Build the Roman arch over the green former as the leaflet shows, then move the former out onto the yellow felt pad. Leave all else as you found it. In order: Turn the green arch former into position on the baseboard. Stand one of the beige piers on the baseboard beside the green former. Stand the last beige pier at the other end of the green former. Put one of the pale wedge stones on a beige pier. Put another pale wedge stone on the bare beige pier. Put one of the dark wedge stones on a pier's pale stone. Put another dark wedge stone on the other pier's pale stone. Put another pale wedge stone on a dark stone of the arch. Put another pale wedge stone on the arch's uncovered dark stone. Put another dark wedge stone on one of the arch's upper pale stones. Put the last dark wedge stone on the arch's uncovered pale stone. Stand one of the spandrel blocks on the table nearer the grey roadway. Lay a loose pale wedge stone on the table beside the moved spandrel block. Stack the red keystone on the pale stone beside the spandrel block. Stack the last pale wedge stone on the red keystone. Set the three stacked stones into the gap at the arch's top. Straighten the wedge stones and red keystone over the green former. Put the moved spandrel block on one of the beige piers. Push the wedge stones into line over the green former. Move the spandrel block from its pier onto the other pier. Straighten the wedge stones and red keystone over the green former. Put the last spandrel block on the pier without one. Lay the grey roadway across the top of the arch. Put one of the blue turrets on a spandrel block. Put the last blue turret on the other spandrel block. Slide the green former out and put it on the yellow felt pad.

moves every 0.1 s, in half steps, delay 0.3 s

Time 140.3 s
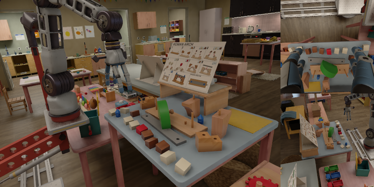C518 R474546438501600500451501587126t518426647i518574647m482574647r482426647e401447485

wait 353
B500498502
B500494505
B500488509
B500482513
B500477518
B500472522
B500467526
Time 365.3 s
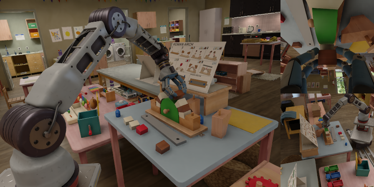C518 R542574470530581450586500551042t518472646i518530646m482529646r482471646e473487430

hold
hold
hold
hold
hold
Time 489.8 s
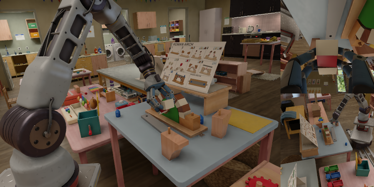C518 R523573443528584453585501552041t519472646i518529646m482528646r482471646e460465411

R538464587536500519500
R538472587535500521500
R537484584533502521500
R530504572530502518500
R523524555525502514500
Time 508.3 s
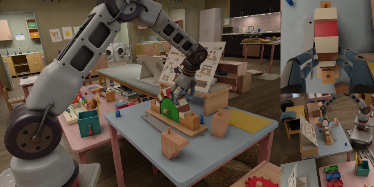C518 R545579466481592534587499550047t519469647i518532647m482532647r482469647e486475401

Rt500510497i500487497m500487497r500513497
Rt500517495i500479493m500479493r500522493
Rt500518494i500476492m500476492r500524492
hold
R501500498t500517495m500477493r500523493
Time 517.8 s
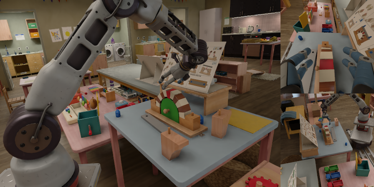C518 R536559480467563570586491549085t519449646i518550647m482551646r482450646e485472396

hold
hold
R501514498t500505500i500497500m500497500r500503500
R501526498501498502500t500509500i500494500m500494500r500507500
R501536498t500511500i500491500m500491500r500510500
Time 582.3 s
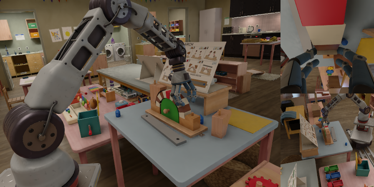C518 R549579457513597479587499549045t518470647i518531647m482529646r482471647e478476413

R499500504t500522493m500483493r500517493
R498502506t500517495i500476493m500499501r500501501
R498502506500498500500t500513497i500482496m500507504r500493504
R498504506t500510498i500486497m500510505r500490505
R498502506500498500500t500508499i500489498m500511504r500489504
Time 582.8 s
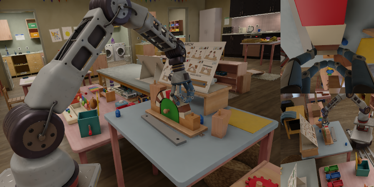C518 R548579457513597479587499549042t518471646i518529646m482507639r482494639e478476413

R499502504t500506499i500491498m500509503r500491503
R499502504t500506499i500492499m500507502r500493502
Rt500505499i500493499m500506501r500494501
Rt500504499i500494499
Ri500494499m500504500r500496500
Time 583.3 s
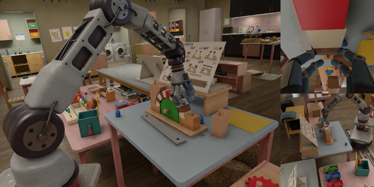C518 R548580459514597479587499550043t518471647i518530647m482520645r482480645e478477414

hold
Rt500506499i500491498m500498500r500502500
Rt500509498i500487497m500493499r500507499
Rt500510497i500485496m500491498r500509498
Rt500509498i500487497m500495499r500505499
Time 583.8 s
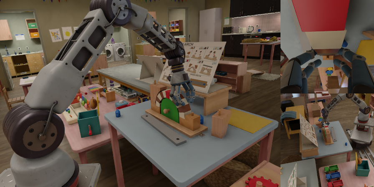C518 R548580459514597479587499550044t518470647i518530647m482525646r482476646e478477414

Rt500507499i500490498m500501500r500499500
Rt500505499i500492498m500505501r500495501
Ri500493498m500506501r500494501
Rt500504499i500494499m500505501r500495501
hold
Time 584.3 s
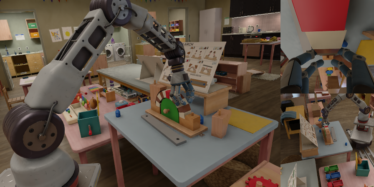C518 R548580459514597479587499550043t518471647i518530647m482519645r482481645e478477414

Rt500505499i500492499m500500501r500500501
Rt500508498i500489497m500496499r500504499
Ri500488497m500495499r500505499
Rt500507499i500490498m500497499r500503499
Rt500506499i500491498m500501500r500499500
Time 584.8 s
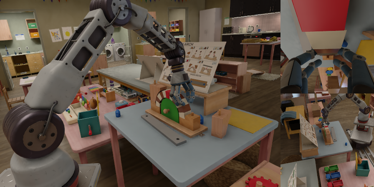C518 R548580459514597479587499550044t518471647i518530647m482523646r482477646e478477414

Rt500505499i500493499m500503501r500497501
Rt500504499i500494499m500504501r500496501
Rm500504501r500496501
Ri499495499
Ri499493499m500501500r500499500
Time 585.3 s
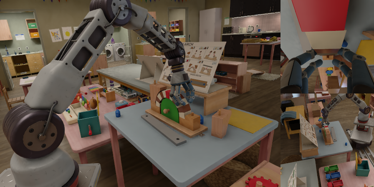C518 R548580459514597479587499550044t518470647i518530647m482522646r482478646e478477414

Rt500507499i499491498m500497499r500503499
Rt500508499i499489498m500495499r500505499
hold
Rt501506499i499490498m500499500r500501500
Rt501505498i499492498m500502500r500498500
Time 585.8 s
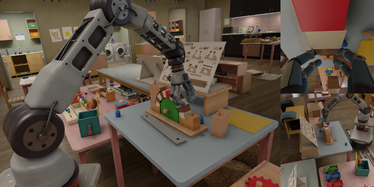C518 R548580459514597479587499550043t518471647i518530647m482522645r482478645e478477414

Rt500504499i499493499m500503501r500497501
Ri499494499m500504501r500496501
Rt500504499i499494499
hold
hold
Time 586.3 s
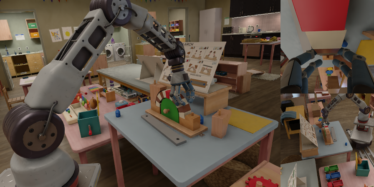C518 R548580459514597479587499550044t518470647i518530647m482523646r482477646e478477414

Rt500506499i499491498m500498499r500502499
Rt500507499i499489498m500496499r500504499
Rm500496499r500504499
Ri499490498
Rt500506498i499492498m500501500r500499500
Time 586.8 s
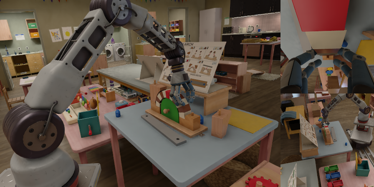C518 R548580459514597479587499550044t518471647i518530647m482523645r482477646e478477414

Rt500505499i499493499m500503501r500497501
Rt500504499i499494499
Rm500503501r500497501
hold
Rm500501500r500499500
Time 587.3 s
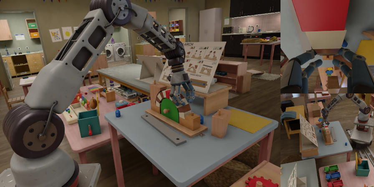C518 R548580459514597479587499550044t518470647i518530647m482523646r482477646e478477414

Rt500505499i500493498m500499499r500501499
Rt500506499i500492498m500498499r500502499
Ri500491498m500497499r500503499
Rt500507499i500489498m500497500r500503500
Ri500490498
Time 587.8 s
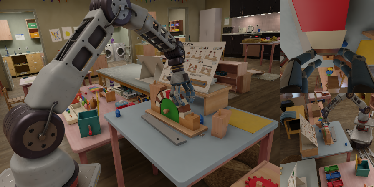C518 R548580459514597479587499550044t518470647i518530647m482523646r482477646e478477414

Rt500506498i500491498m500500501r500500501
Rt500505499i500493499m500502500r500498500
Rt500504499i500494499m500502500r500498500
Rt500502500i500498500m500501500r500499500
Rt500500501i500500499m500499500r500501500
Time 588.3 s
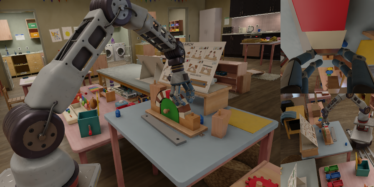C518 R548580459514597479587499550044t518471647i518530647m482522646r482478646e478477414

Rt500499500i500501500m500499500r500501500
Rm500500499r500500499
Rt500499499i500501500m500501500r500499500
Rt500498500i500502500m500503500r500497500
Rt500495500i500505500m500508501r500492501
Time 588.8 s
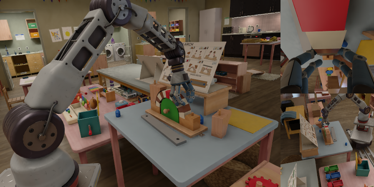C518 R548580459514597479587499550047t518469647i518532647m482522645r482478645e478477414

Rt500492500i500508500m500514501r500486501
Rt500491500i500510500m500515501r500484501
Rm500512501
Ri500504499m500507500r500493500
Ri500500499
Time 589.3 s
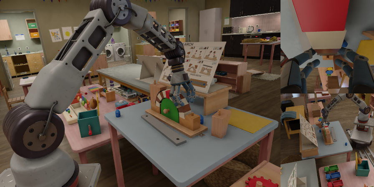C518 R548580459514597479587499550062t518461647i518539647m482534646r482465646e478477414

Ri500499500
hold
hold
R500496500
R500482500
